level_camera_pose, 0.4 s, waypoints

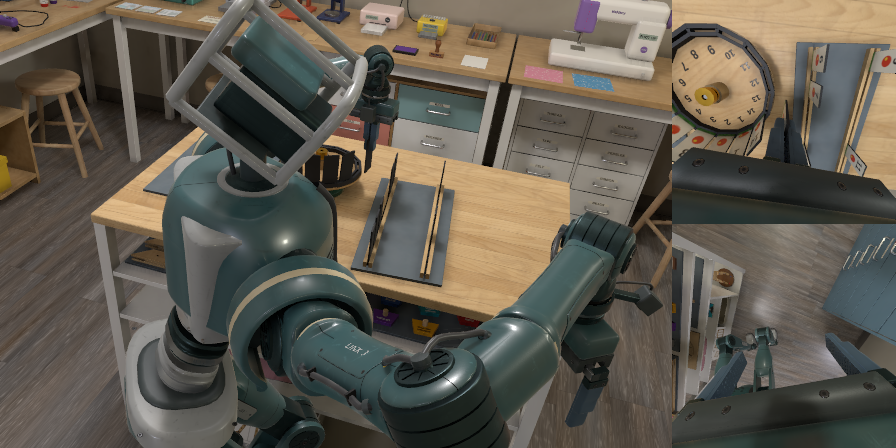R 311 582 550, 0 100 0, 29 0 -96, 110. L 132 678 1378, 1 100 0, 91 -1 -42, 3. Base. Camera 835, 4 55 83, 100 -7 0
R578645388500600500529500404110 L533669594501600500591499458003 B500500500

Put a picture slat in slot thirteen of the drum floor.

R578645387 L530672596501600500591499458000
